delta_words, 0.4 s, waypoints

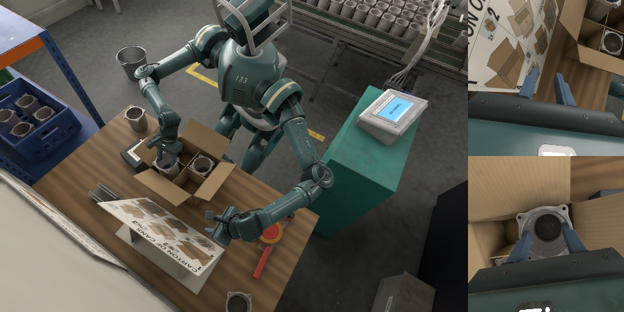R -240 929 535, -18 94 -30, -86 0 51, 57. L -36 846 249, -51 82 27, 47 0 88, 32. Base. Camera 1099, 4 85 52, 100 -4 0

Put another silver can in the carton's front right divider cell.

R right 1 down 54 away 1 open 10 L right 0 B500500500
